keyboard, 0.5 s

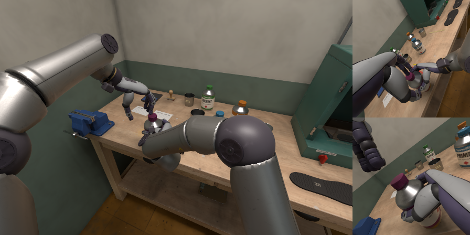R -113 457 554, -71 35 61, 66 1 76, 68, tips 15 8 136, 26 92 138, 6 93 138, -16 96 133. L -134 328 482, -1 100 2, -82 0 -57, 58, tips 17 -14 137, 26 -88 138, 5 -89 138, -15 -86 134. Camera 580, 0 59 81, 100 0 0

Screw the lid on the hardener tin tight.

R> a32 f2 w108 q19 j1 x15 thumb 1 0 1 L> a58 r15 s30 q14 z4 ring 0 -2 0
